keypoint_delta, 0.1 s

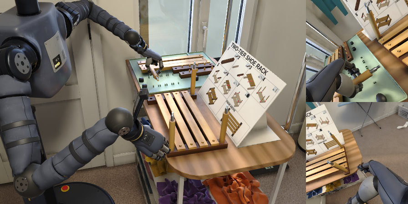R -13 642 772, -10 65 75, 86 43 -26, 96, tips 15 -12 123, 21 106 124, 4 106 125, -13 107 122, -28 104 102. L 1 734 1401, 0 100 -1, -97 0 -25, 16, tips 15 -31 124, 23 -62 125, 6 -62 125, -10 -41 57, -22 -41 51. Base. Camera 806, 0 55 84, 100 1 0

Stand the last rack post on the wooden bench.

R500500500t500500500 L500482497512497478484499470t502481493i498511496m500509496r500499499l500500500 B500500500
